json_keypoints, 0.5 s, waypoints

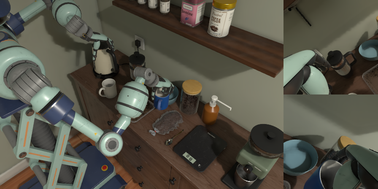R 556 -374 162, 1 1 -100, 96 -28 1, 72, tips 16 0 125, 24 86 125, 6 87 126, -10 43 56. L 448 -66 315, 0 0 -100, -100 0 0, 96, tips 15 12 123, 21 -106 124, 4 -106 125, -13 -107 122. Camera -35 -908 950, 46 54 -70, 73 -68 -4
{"right": {"points": [554.5, -374.5, 282.1, 512.1, -360.6, 161.5, 600.4, -386.8, 162.6], "thumb": [15.5, -0.2, 125.2], "index": [23.8, 86.3, 125.5], "middle": [6.3, 87.4, 125.5], "ring": [-10.2, 42.9, 55.8]}, "left": {"points": [448.1, -66.2, 434.9, 390.2, -66.2, 314.9, 506.2, -66.1, 314.9], "thumb": [15.0, 12.0, 123.1], "index": [21.1, -105.6, 124.2], "middle": [4.0, -106.2, 125.3], "ring": [-12.6, -106.9, 121.5]}}

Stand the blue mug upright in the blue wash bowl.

{"right": {"points": [645.5, -305.1, 271.8, 609.5, -294.6, 151.4, 684.5, -314.0, 152.3], "thumb": [16.6, 23.8, 126.2], "index": [21.8, 66.3, 123.5], "middle": [5.3, 68.4, 122.5], "ring": [-10.2, 43.0, 55.8]}, "left": {"points": [447.9, -66.3, 435.1, 390.2, -66.3, 315.0, 506.2, -66.1, 315.3]}}
